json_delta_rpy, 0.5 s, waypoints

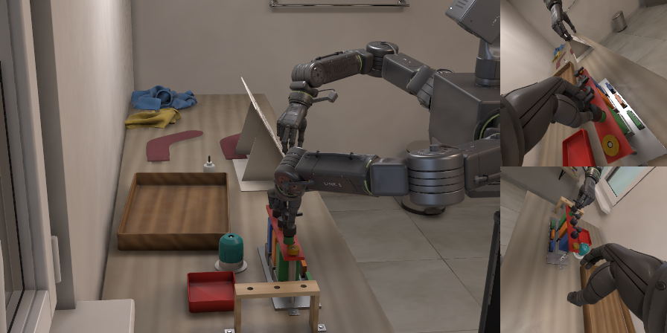R 437 -266 232, 0 0 -100, 57 82 1, 54, tips 13 6 104, 20 73 105, 5 72 105, -8 34 56, -18 33 50. L 509 76 182, -2 -10 -99, -4 99 -10, 4, tips 13 -31 104, 20 -49 105, 5 -46 104, -8 -36 47, -18 -35 43. Base. Camera 776 1469 835, -12 -93 -35, -99 12 2

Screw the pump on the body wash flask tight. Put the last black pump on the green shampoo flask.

{"right": {"position": {"x": 0.3, "y": 0.3, "z": -0.1}, "thumb": {"thumb_x": -0.2, "thumb_y": 0.0, "thumb_z": 0.0}, "index": {"index_x": 0.0, "index_y": 0.2, "index_z": 0.0}, "middle": {"middle_x": 0.0, "middle_y": 0.2, "middle_z": 0.0}, "ring": {"ring_x": 0.0, "ring_y": -0.7, "ring_z": 0.0}, "little": {"little_x": 0.5, "little_y": 0.0, "little_z": -0.8}}, "left": {"position": {"x": -0.4, "y": 1.9, "z": 0.8}, "rotation": {"roll": -2.1, "pitch": 1.3, "yaw": 0.5}, "grip": 0.01, "thumb": {"thumb_x": -0.1, "thumb_y": -7.9, "thumb_z": -3.0}, "index": {"index_x": -1.4, "index_y": 4.3, "index_z": -1.2}, "middle": {"middle_x": 0.0, "middle_y": 4.0, "middle_z": -1.0}, "ring": {"ring_x": -0.1, "ring_y": -0.2, "ring_z": -0.3}, "little": {"little_x": 0.6, "little_y": 0.8, "little_z": 0.8}}, "base": {"forward": -0.1, "left": 0.1, "turn_left": 0.0}}
